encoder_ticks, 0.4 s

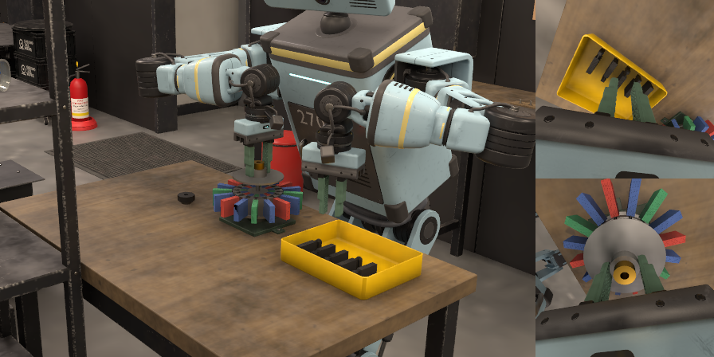R joints 109 18 -85 130 90 -96 21, 293 -31 133, 1 0 -100, 100 1 1, 39. L joints 110 68 -80 128 94 -97 -96, 383 301 158, 0 0 -100, 40 -91 0, 21. Torso joints 443. Base. Camera 1363 1268 682, -61 -72 -32, -77 64 2
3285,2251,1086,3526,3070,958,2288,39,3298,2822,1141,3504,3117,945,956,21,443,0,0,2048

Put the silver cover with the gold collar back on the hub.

3274,2252,1072,3526,3051,964,2286,1,3298,2822,1141,3504,3117,945,956,21,443,0,0,2048
